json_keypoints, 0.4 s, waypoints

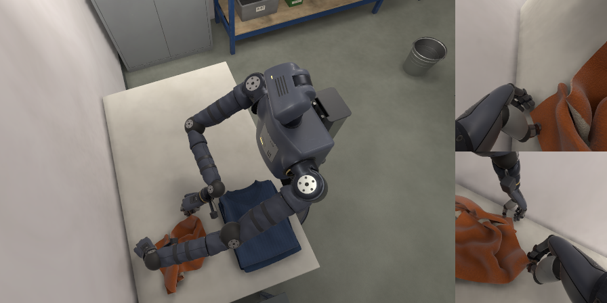R 506 73 870, 18 10 -98, 96 -23 16, 0, tips 13 47 121, 23 55 125, 4 56 124, -12 50 122, -28 53 109. L 729 158 824, 15 13 -98, -37 93 7, 37, tips 15 -21 124, 21 -73 125, 4 -73 125, -12 -73 122, -28 -75 109. Base. Camera 407 415 2113, -12 -42 -90, -94 35 -4
{"right": {"points": [484.1, 61.1, 987.8, 496.7, 75.5, 868.9, 515.9, 71.0, 872.0], "thumb": [13.2, 46.6, 120.7], "index": [22.5, 54.6, 125.3], "middle": [4.3, 56.4, 124.3], "ring": [-12.2, 50.3, 121.6], "little": [-28.0, 52.6, 109.3]}, "left": {"points": [712.0, 142.4, 941.5, 718.9, 184.0, 825.6, 740.1, 131.4, 821.9], "thumb": [15.0, -21.0, 124.2], "index": [20.9, -72.7, 125.4], "middle": [3.9, -72.9, 125.3], "ring": [-12.4, -73.5, 121.7], "little": [-27.6, -75.2, 109.4]}, "base": [0.0, 0.0, 0.000]}

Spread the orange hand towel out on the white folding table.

{"right": {"points": [483.1, 60.9, 987.5, 496.7, 75.8, 868.8, 515.9, 71.0, 872.1], "thumb": [19.2, 72.1, 106.1], "index": [19.5, 34.9, 115.6], "middle": [4.4, 47.9, 120.6], "ring": [-12.2, 51.2, 121.7], "little": [-27.8, 53.4, 109.3]}, "left": {"points": [706.6, 139.0, 934.2, 715.9, 181.6, 818.9, 736.7, 129.1, 815.1], "thumb": [15.2, -20.4, 124.2], "index": [20.9, -73.1, 125.8], "middle": [3.9, -73.0, 125.3], "ring": [-12.5, -74.8, 121.7], "little": [-27.6, -75.0, 109.4]}}
